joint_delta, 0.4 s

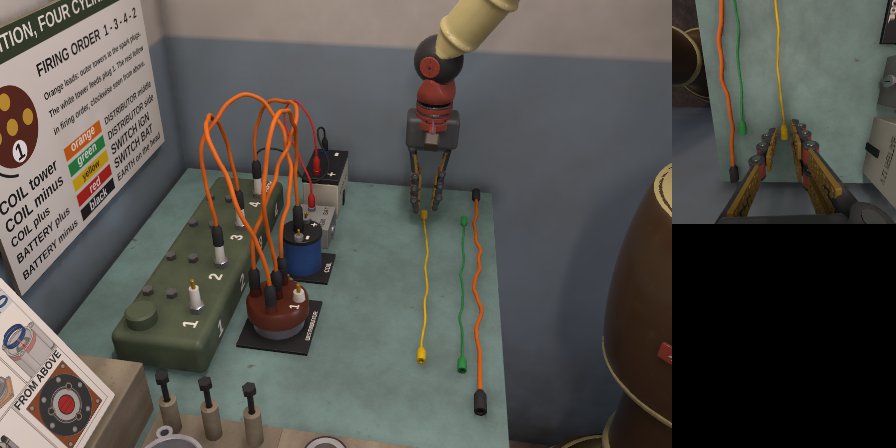R joints 70 8 65 72 -3 34 67, 205 -506 852, -2 -2 -100, 71 -71 0, 22. Torso joints 265. Base. Camera 969 184 1471, -51 -65 -55, -78 62 0

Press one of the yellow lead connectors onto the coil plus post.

R501522506490499482500500 B500500500
